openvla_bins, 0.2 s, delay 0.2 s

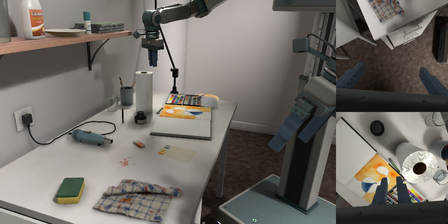R -72 -233 1317, 1 92 40, -68 -29 68, 17. L 229 49 498, -38 79 49, 74 -6 67, 110. Camera 501, 2 -94 -35

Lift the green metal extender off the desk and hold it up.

131 153 133 144 117 115 38 128 128 128 128 128 128 255
